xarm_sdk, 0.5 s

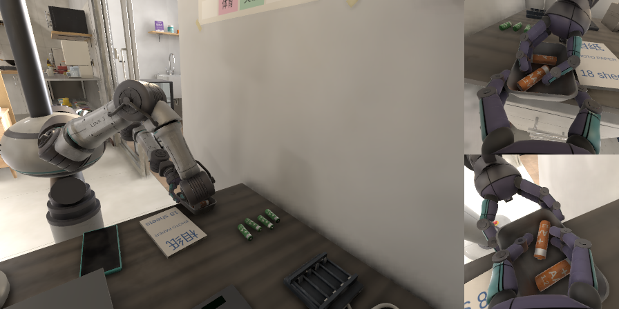R 292 -318 22, 32 74 -60, 93 -37 5, 20, tips 0 -16 96, 8 15 96, -8 16 96. L 283 -301 17, 15 -93 -32, -99 -15 0, 67, tips 0 39 97, 8 -40 97, -8 -37 97. Camera 29 -843 381, 56 74 -37, 81 -59 4
right.set_servo_cartesian([291.9, -318.3, 21.5, 175.5, -53.2, 72.0])
right.set_gripper_position(202)
right.move_thumb(0.0, -15.9, 96.4)
right.move_index(7.6, 14.7, 96.2)
right.move_middle(-7.6, 15.6, 96.5)
left.set_servo_cartesian([283.4, -300.5, 17.4, -179.8, -71.1, -81.4])
left.set_gripper_position(683)
left.move_thumb(0.0, 39.4, 96.6)
left.move_index(7.6, -40.4, 97.2)
left.move_middle(-7.6, -37.1, 97.3)

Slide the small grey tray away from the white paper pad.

right.set_servo_cartesian([292.2, -333.8, 51.1, 176.9, -50.0, 57.0])
right.move_thumb(0.0, -16.0, 96.4)
right.move_index(7.6, 14.8, 96.1)
right.move_middle(-7.6, 15.8, 96.4)
left.set_servo_cartesian([283.3, -300.4, 17.6, -179.9, -71.1, -81.4])
left.set_gripper_position(532)
left.move_thumb(0.0, 30.4, 97.7)
left.move_index(7.6, -29.8, 98.3)
left.move_middle(-7.6, -27.8, 98.0)
